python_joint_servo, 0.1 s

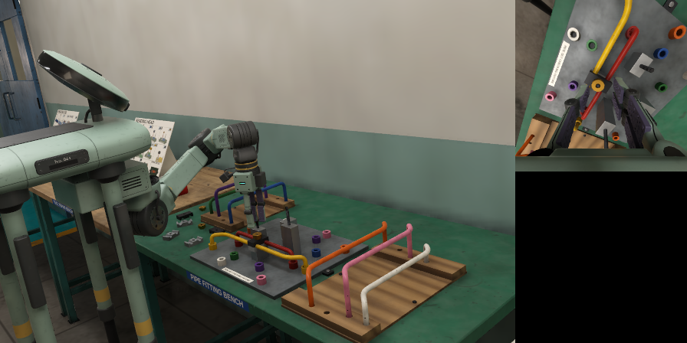R joints -25 107 61 127 59 101 131, 456 -226 125, 0 0 -100, 88 48 0, 40. Torso joints 600. Base. Camera -364 -1365 652, 58 77 -27, 77 -62 -13
arm.servo_j([-0.428, 1.868, 1.069, 2.218, 1.025, 1.762, 2.290])
arm.gripper.move(0.040)
torso.move(0.600)
base.move(0.000, 0.000, 0.000)

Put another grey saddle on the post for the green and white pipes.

arm.servo_j([-0.529, 1.875, 1.017, 2.213, 0.985, 1.795, 2.230])
arm.gripper.move(0.071)
